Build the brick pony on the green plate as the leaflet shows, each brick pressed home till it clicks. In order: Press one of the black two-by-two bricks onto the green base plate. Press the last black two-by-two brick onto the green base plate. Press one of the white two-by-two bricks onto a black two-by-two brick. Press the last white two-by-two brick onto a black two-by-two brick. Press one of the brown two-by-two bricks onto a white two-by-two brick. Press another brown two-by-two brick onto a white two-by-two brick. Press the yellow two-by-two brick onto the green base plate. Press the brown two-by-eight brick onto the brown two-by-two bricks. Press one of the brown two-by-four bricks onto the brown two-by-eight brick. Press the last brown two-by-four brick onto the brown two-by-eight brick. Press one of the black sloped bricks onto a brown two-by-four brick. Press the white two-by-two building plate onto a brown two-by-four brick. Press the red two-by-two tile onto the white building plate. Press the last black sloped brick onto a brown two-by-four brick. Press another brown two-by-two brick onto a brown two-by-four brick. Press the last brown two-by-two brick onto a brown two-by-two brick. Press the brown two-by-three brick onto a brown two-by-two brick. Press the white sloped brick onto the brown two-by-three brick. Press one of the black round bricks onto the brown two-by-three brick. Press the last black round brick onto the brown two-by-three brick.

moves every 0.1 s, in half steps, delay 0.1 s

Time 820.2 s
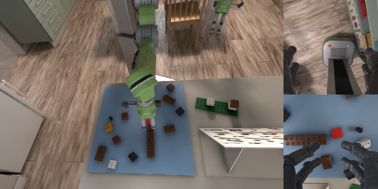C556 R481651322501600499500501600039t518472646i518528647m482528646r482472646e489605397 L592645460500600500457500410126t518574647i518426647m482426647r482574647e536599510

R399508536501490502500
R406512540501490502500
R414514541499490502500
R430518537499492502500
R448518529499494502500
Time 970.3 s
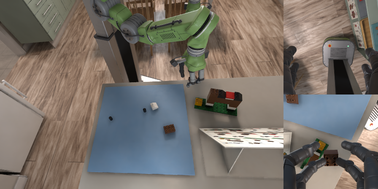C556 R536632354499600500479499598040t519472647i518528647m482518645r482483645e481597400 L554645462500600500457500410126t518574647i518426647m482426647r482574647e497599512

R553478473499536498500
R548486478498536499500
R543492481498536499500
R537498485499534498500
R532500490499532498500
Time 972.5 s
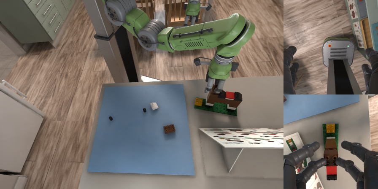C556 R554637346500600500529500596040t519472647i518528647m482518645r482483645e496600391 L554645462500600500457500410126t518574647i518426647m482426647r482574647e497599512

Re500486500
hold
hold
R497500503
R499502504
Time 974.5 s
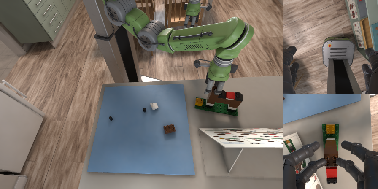C556 R554639346500600500529500596040t519472647i518528647m482518645r482483644e496601391 L554645462500600500457500410126t518574647i518426647m482426647r482574647e497599512

hold
hold
Rm500510499r500490499
Rm500509499r500492498
Rm500509499r500492498
Rm500510501r500489501
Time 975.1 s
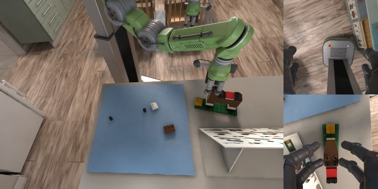C556 R554639347500600500529500596040t519472647i518528647m482525643r482476643e496601391 L554645463500600500457500410126t518574647i518426647m482426647r482574647e497599512

Rm500505502r500493503
Rm500502503r500497503
hold
Rr500501501
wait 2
R498488501t500501500i500498500m500499500
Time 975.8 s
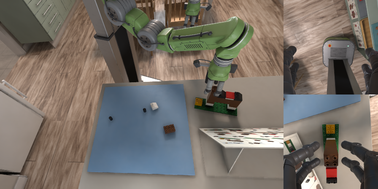C556 R554639347500600500529500596040t519472647i518528647m482530647r482470646e496601391 L554645463500600500457500410126t518574647i518426647m482426647r482574647e497599512

R492478498t499500500i500500499m500498500r500502501
R478468488500494500500t500499500i500501500
R461466477500488500500t500499500i500501500m500499500r500502500
R438472460500482500500
R419488449500478500500
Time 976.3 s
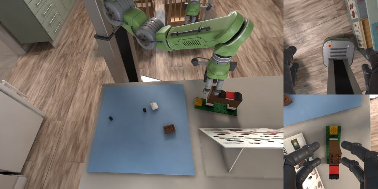C556 R548633343500600500523500597040t518472647i518528647m482528647r482472647e492597389 L554645463500600500457500410126t518574647i518426647m482426647r482574647e497599512

R410502444500474500500
R410512442499472502500
R412522443499472502500
R415532446499474502500
R420548451499476502500
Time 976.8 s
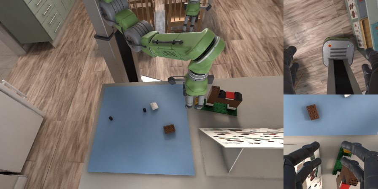C556 R525636327500600500499500600040t518472647i518528647m482528647r482472646e481598385 L554645462500600500457500410126t518574647i518426647m482426647r482574647e497599512

R425560455498478499500
R440570463498482499500
R454574473498486501500
R471570484498492501500
R483558493498496499500
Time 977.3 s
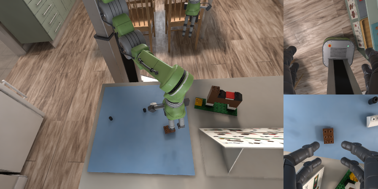C556 R509654316500600501481499598040t518472647i518528647m482528647r482472646e474605383 L554645462500600500457500410126t518574647i518426647m482426647r482574647e497599512

R494540498
R499524502
R499510504
hold
hold
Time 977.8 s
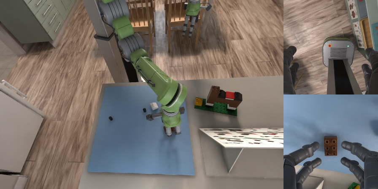C556 R507662315500600500480500598040t518472647i518528647m482528647r482472646e473608384 L554645462500600500457500410126t518574647i518426647m482426647r482574647e497599512

hold
hold
hold
R501498502
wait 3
R497508503
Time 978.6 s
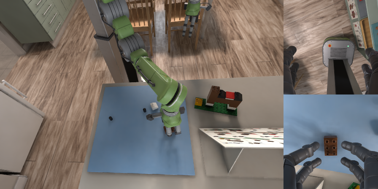C556 R508662315500600500480500598040t518472647i518528647m482528647r482472646e474608384 L554645462500600500457500410126t518574647i518426647m482426647r482574647e497599512

R497520503
R497528503
R498530501
R498526501
R498518501
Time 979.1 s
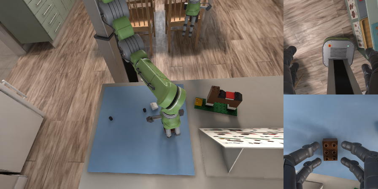C556 R507668315500600500480500598040t518472647i518528647m482528647r482472646e473609385 L554645462500600500457500410126t518574647i518426647m482426647r482574647e497599512

hold
hold
hold
Rt500505500i500495500m500495500r500505500
Ri500490500m500490500
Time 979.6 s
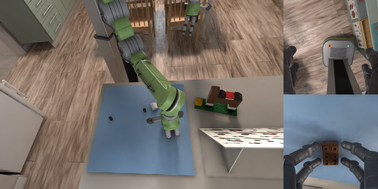C556 R507670315500600500480500598038t518473647i518527647m482527647r482473646e473609385 L554645462500600500457500410126t518574647i518426647m482426647r482574647e497599512

Rt500505500i500495500m500495500r500505500
Rt500505500i500495500m500495500r500505500
Rt500506498i500492498m500492498r500508498
Rt500518493i500474489m500474489r500525490
Rt500528486i500459477m500460477r500539479
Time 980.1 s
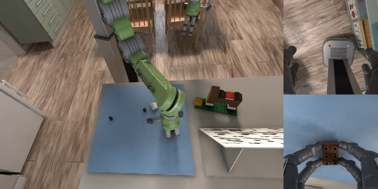C556 R507670315500600500480500598026t518478646i518521647m482521646r482478646e473609385 L554645462500600500457500410126t518574647i518426647m482426647r482574647e497599512

Rt500531484i500456473m500456473r500543475
Ri500457474m500458474
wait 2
R499490502
R501476504500502500500
R503456505
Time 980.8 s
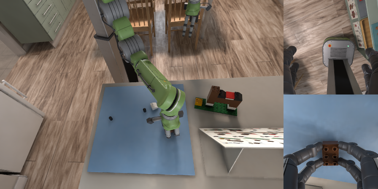C556 R507668315500600500481500598025t518479646i518520646m482520646r482479646e473609385 L554645462500600500457500410126t518574647i518426647m482426647r482574647e497599512

R507438506500502500500
R514418510500504500500
R522406517500506500500
R535404524500510500500
R545410531502514501500
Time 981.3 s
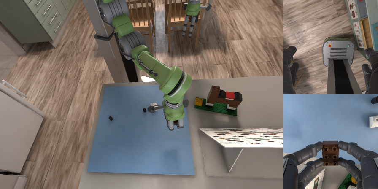C556 R512647319501600499486501599025t518479646i518520646m482520646r482479646e476604385 L554645462500600500457500410126t518574647i518426647m482426647r482574647e497599512

R558418539502516501500
R569428544502520501500
R575440550502522501500
R581452551502524501500
R585466554502524501500
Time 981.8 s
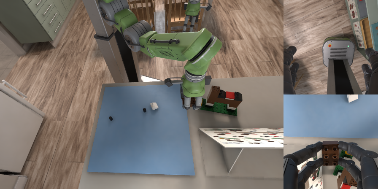C556 R531630330500600500505500600025t518479646i518520646m482520646r482479646e485594386 L554645462500600500457500410126t518574647i518426647m482426647r482574647e497599512

R586478557500524500500
R584488556500524500500
R579496553501522498500
R563506544501518498500
R547512534501514498500
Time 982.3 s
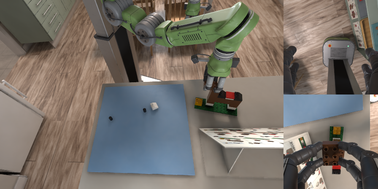C556 R552628344499600500526500597025t518479646i518520646m482520646r482479646e496593389 L554645463500600500457500410126t518574647i518426647m482426647r482574647e497599512

R528514520501508498500
R511512511
R501506504
hold
R498498501
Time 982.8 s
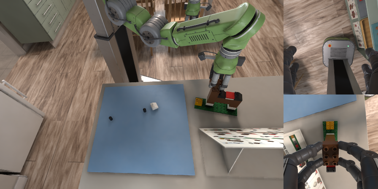C556 R556630346500600500529500596025t518479646i518520646m482520646r482479646e499595389 L554645463500600500457500410126t518574647i518426647m482426647r482574647e497599512

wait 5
R498498501
hold
R498498501
hold
R498504501
R498514499
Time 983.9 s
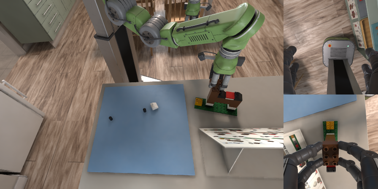C556 R556631346500600500529500596025t518479646i518520646m482520646r482479646e498595389 L554645463500600500457500410126t518574647i518426647m482426647r482574647e497599512

R500520500
R499518502
R499510502e498500501 Le502502499
R498506501e498496499
Re499496502 Le502502499
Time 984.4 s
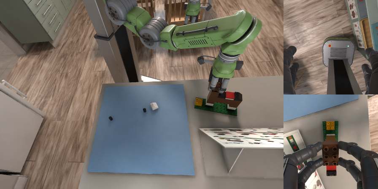C556 R557635346500600500529500596025t518479646i518520646m482520646r482479646e498597390 L554645462500600500457500410126t518574647i518426647m482426647r482574647e497600512

R497500503
R499498502
hold
hold
R498500501500498500500
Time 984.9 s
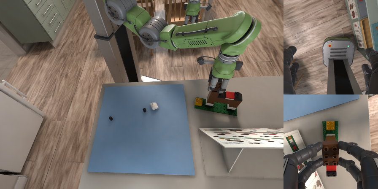C556 R557635346500600500529500596025t518479646i518520646m482520646r482479646e498597390 L554645463500600500457500410126t518574647i518426647m482426647r482574647e497600512

R498502501
R498504501
R499504502
R499510502
R499518502
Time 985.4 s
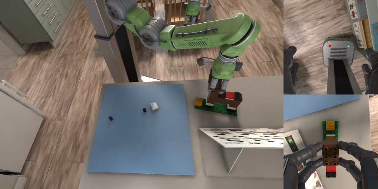C556 R557637346500600500528500596025t518479646i518520646m482520646r482479646e498598390 L554645463500600500457500410126t518574647i518426647m482426647r482574647e497600512

R497526503
R498530501
R497532503
R497528503
R498520501
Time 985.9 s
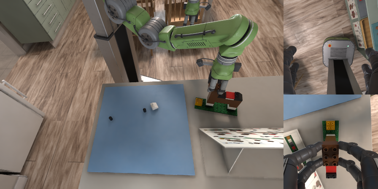C556 R557638346501600499528501596024t518479645i518520645m482519645r482479645e498598390 L553645463500600500457500410126t518574647i518426647m482426647r482574647e497600511

R498510501
R498508501
hold
hold
Rt500523490i500466484m500467484r500533484
Rt500508497i500487496m500488496r500512496
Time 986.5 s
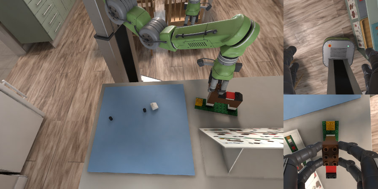C556 R557637346500600500528500596025t518479646i518520646m482520645r482479646e498598390 L554645463500600500457500410126t518574647i518426647m482426647r482574647e497600511

Rt500499500i500500501m500500501r500500501
Rt500499500i500501500m500501500r500499500
Rt500499500i500501500m500501500r500499500
Rt500499499i500501499m500502499r500499499
Rt500497500i500503500m500503500r500498500
R497498503i500503500m500503500r500498500
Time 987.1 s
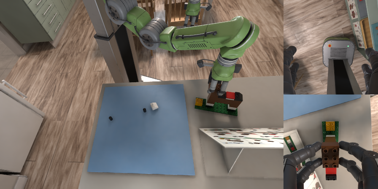C556 R557639346500600500528500596031t518476645i518523646m482523646r482476646e498599390 L554645462500600500457500410126t518574647i518426647m482426647r482574647e497600512

Rt500499500r500498500
Rt500499500i500503500m500503500r500498500
hold
Rt500498501m500502501
Rr500499501
R498496501
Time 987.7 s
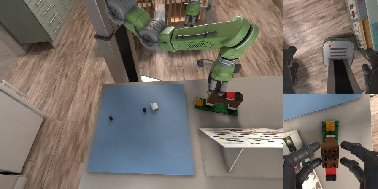C556 R557639346500600500528500596039t518472646i518527646m482528647r482473646e498599390 L554645462500600500457500410126t518574647i518426647m482426647r482574647e497600512

R498488501i500501500
R496478501500502500500
R492462498500510500500
R485454494500520500500
R480458490500528500500
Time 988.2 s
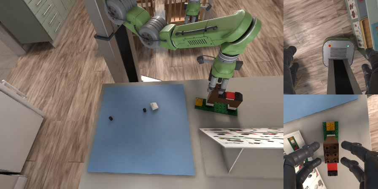C556 R555632345500600500535500594040t518472646i518528646m482528647r482472647e497595389 L554645463500600500457500410126t518574647i518426647m482426647r482574647e497600512

R474468489500534500500
R474476489500536500500
R472486488500536500500
R472492488500538500500
R472496490502538501500
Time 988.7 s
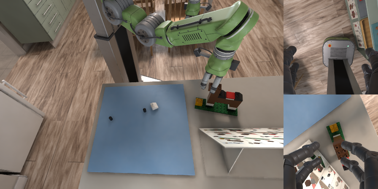C556 R549626341501600500564500577040t518472646i518528646m482528647r482472647e494592388 L554645463500600500457500410126t518574647i518426647m482426647r482574647e497600512

R469498491501538502500
R469498493499538502500
R468500495500538500500
R469500493500536500500
R468500495500536500500
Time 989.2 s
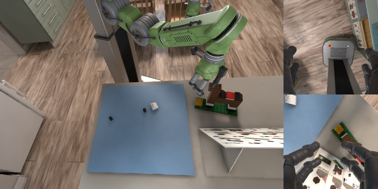C556 R541626339500600500587500550040t518472646i518528646m482528647r482472647e489592389 L554645463500600500457500410126t518574647i518426647m482426647r482574647e497600512

R468500497500538500500
R468502497500538500500
R468502497500536500500
R467504499500536500500
R466506501499538502500
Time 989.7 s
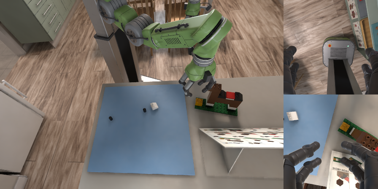C556 R532627338501600500598499518040t518472646i518528646m482528647r482472647e483593391 L554645462500600500457500410126t518574647i518426647m482426647r482574647e497600512

R466506503499538502500
R466506503500538500500
R465508505500538500500
R465510505500538500500
R465510507500536500500
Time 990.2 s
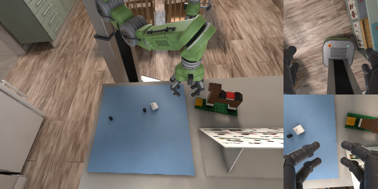C556 R523630338500600500598500482040t518472646i518528646m482528647r482472647e478595394 L554645463500600500457500410126t518574647i518426647m482426647r482574647e497600511

R465512507500536500500
R464512509500538500500
R466514511502538501500
R466516511502536501500
R464518511499536502500
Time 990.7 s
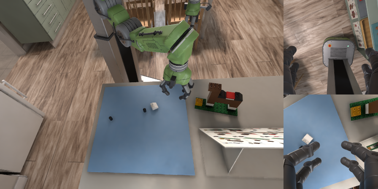C556 R514634340501600500586500449040t518472646i518528646m482528647r482472647e472599398 L554645463500600500457500410126t518574647i518426647m482426647r482574647e497600511

R463520513499538502500
R465522515500538500500
R464526517500538500500
R464530517500536500500
R466536518500536500500
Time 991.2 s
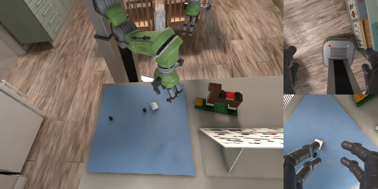C556 R505640344501600500563499423040t518472646i518528646m482528647r482472647e466606404 L554645463500600500457500410126t518574647i518426647m482426647r482574647e497600511

R466542520500536500500
R466552520499536502500
R470560519500532500500
R477562514500524500500
R485556510500516500500
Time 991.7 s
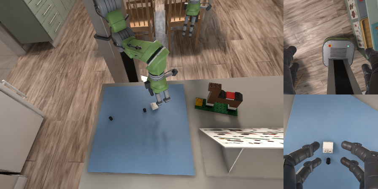C556 R497655348500600500538500407040t518472646i518528646m482528647r482472647e461618411 L554645463500600500457500410126t518574647i518426647m482426647r482574647e497600511

R492542506
R497526503500502500500
R499510502
hold
hold
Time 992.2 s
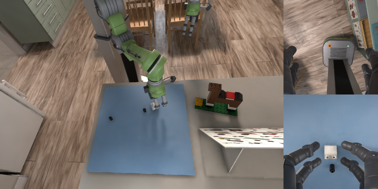C556 R496662349500600500534500406040t518472646i518528646m482528647r482472647e460620413 L554645462500600500457500410126t518574647i518426647m482426647r482574647e497600511

R499512502500502500500e500516500
R499524502
R499530502
R500528500
R499526502
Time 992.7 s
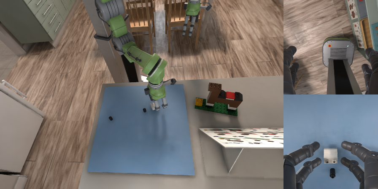C556 R496668348500600500533500406040t518472646i518528646m482528647r482472647e460623414 L554645462500600500457500410126t518574647i518426647m482426647r482574647e497601511

R499518504
hold
R498502501
hold
hold
Rm500490500r500508500
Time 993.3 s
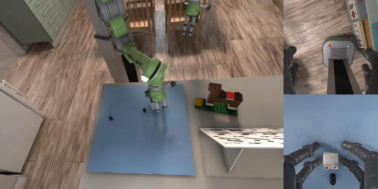C556 R496670349500600500533500406040t518472646i518528646m482528647r482472647e459624414 L554645463500600500457500410126t518574647i518426647m482426647r482574647e497601511

Rm500484496r500515497
Rm500483495r500517495
Rm500483494r500517494
Rm500483494
hold
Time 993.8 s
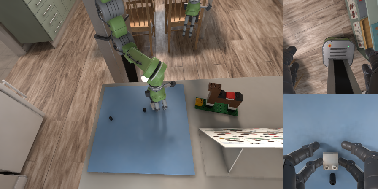C556 R496670349500600500533500406040t518472646i518528646m482520646r482478646e459624414 L554645462500600500457500410126t518574647i518426647m482426647r482574647e497601511

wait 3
R499488502
R499474502
R502454501500496500500
R505436497500490500500
R515420492500482500500
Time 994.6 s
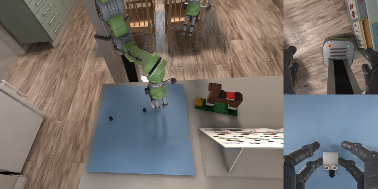C556 R497661348500600500537500407040t518472646i518528646m482520646r482478646e460622412 L554645462500600500457500410126t518574647i518426647m482426647r482574647e497601511

R522410487500472500500
R529416485500466500500
R531432486502464501500
R531444486500462500500
R531450486500462500500
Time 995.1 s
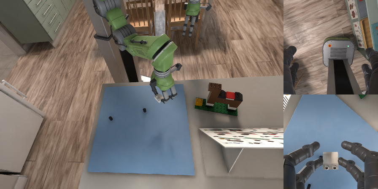C556 R505642344500600500563500422040t518472646i518528646m482520646r482478646e466607405 L554645463500600500457500410126t518574647i518426647m482426647r482574647e497601511

R530458488500462500500
R530464490500462500500
R529468491498462499500
R529470491499462498500
R529472493501462498500
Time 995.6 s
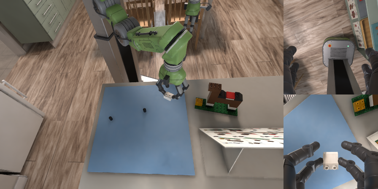C556 R513633341500600500586500449040t518472646i518528646m482520646r482478646e471598399 L554645462500600500457500410126t518574647i518426647m482426647r482574647e497601511

R531474494500464500500
R530478496498464499500
R530482498498462499500
R530482498500462500500
R527484499500462500500
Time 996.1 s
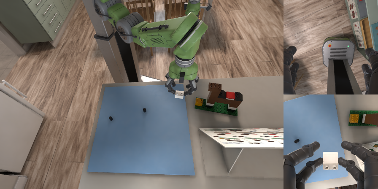C556 R522627339499600500598501482040t518472646i518528646m482520646r482478646e476591396 L554645462500600500457500410126t518574647i518426647m482426647r482574647e497601511

R529484500499462498500
R529486502499464498500
R526488503500464500500
R528488504500462500500
R528490504500462500500
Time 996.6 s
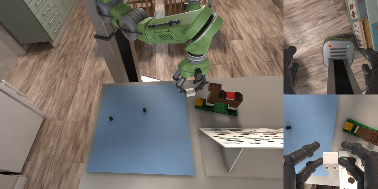C556 R530624339500600500598500517040t518472646i518528646m482520646r482478646e481587393 L554645462500600500457500410126t518574647i518426647m482426647r482574647e497601511

R526492505500464500500
R525492507499462498500
R525494507499462498500
R526494509500462500500
R526496511500464500500
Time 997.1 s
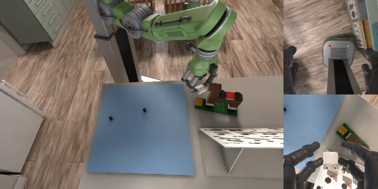C556 R537623341500600500587500550040t518472646i518528646m482520646r482478646e485584392 L554645463500600500457500410126t518574647i518426647m482426647r482574647e497601511

R524496511500462500500
R522498510500462500500
R524496511499462498500
R522498512499464498500
R521500514500464500500
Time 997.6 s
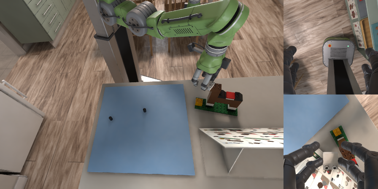C556 R544623343500600500564500577040t518472646i518528646m482520646r482478646e488582392 L554645462500600500457500410126t518574647i518426647m482426647r482574647e497601511

R521502514500462500500
R520504516500464500500
R519504515500466500500
R515506512500472500500
R509508511501478498500
